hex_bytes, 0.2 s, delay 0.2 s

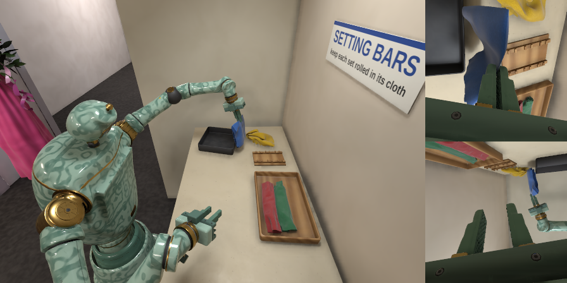R -29 573 425, 51 35 78, -86 15 49, 29. L 120 587 1046, 32 94 -12, 86 -34 -38, 3. Base. Camera 786, -3 57 82, 100 5 0

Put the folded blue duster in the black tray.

7FE802803800800800BCE8377FF8067F57F07DFFC2800800800
